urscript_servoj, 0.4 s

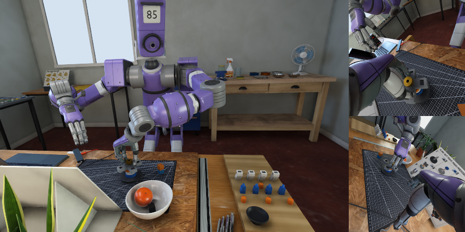R joints 41 61 6 129 82 -83 -8, 416 -258 170, 0 0 -100, 70 71 -1, 96, tips 15 -12 123, 21 106 124, 4 106 125, -13 107 122. L joints 114 23 -95 85 118 -62 -63, 471 -37 90, -2 0 -100, 42 91 0, 40, tips 15 -19 124, 24 -74 126, 6 -74 125, -10 -40 66. Torso joints 358. Base. Camera 1081 223 479, -94 -11 -32, -11 99 -4
servoj([0.7132, 1.0723, 0.1018, 2.2456, 1.4232, -1.4492, -0.1464]) # right
rq_move(0) # right
set_thumb([0.015, -0.012, 0.123]) # right
set_index([0.021, 0.106, 0.124]) # right
set_middle([0.004, 0.106, 0.125]) # right
set_ring([-0.013, 0.107, 0.122]) # right
servoj([1.9958, 0.4038, -1.6629, 1.4805, 2.0543, -1.0793, -1.1052]) # left
rq_move(150) # left
set_thumb([0.015, -0.019, 0.124]) # left
set_index([0.024, -0.074, 0.126]) # left
set_middle([0.006, -0.074, 0.125]) # left
set_ring([-0.010, -0.040, 0.066]) # left
set_torso([0.358])
set_base([0.000, 0.000, 0.0000])

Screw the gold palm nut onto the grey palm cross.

servoj([0.7148, 1.0731, 0.1006, 2.2460, 1.4223, -1.4498, -0.1455]) # right
servoj([2.1642, 0.5241, -1.9019, 1.8177, 1.6300, -0.6114, -0.1416]) # left
rq_move(149) # left
set_index([0.024, -0.075, 0.126]) # left
set_ring([-0.010, -0.040, 0.065]) # left
